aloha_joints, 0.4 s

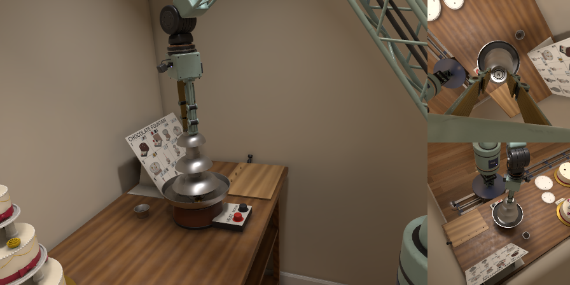R joints 18 30 93 0 57 117, 771 -244 359, 0 0 -100, 70 -71 0, 49. Torso joints 103. Camera 286 708 665, 37 -87 -33, -93 -36 -7
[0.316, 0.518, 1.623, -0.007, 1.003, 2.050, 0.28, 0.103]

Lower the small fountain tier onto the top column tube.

[0.316, 0.526, 1.637, -0.006, 0.980, 2.050, 0.21, 0.103]
